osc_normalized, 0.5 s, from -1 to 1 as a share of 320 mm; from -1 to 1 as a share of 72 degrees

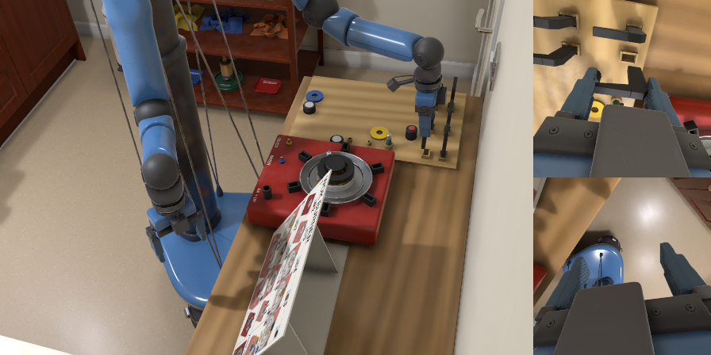R 403 -486 146, 4 -4 -100, -34 -94 2, 94. L 665 199 115, 8 3 -100, 30 -95 0, 63. Base. Camera 1166 -1031 1259, -46 52 -71, 80 60 -8

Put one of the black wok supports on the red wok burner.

[0.000, 0.000, 0.000, 0.000, 0.000, 0.000, -1.00, -0.183, -0.355, 0.166, -0.005, 0.009, -0.274, -0.14, 0.000, 0.000, 0.000]
